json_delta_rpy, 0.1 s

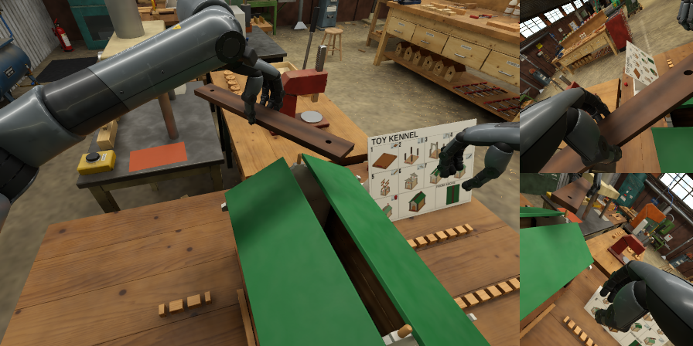R 475 -375 381, 0 1 -100, 90 43 0, 22, tips 16 27 124, 25 66 124, 6 66 125, -14 66 121. L 632 -7 430, -3 -4 -100, -73 69 0, 50, tips 17 -12 124, 26 -79 125, 6 -79 125, -15 -79 121. Base. Head 0 43. Camera 134 0 708, 73 0 -68, 0 -100 0

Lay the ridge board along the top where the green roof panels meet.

{"left": {"position": {"x": -19.6, "y": -15.1, "z": -0.3}, "rotation": {"roll": 0.1, "pitch": 0.2, "yaw": -2.6}, "grip": 0.37}}
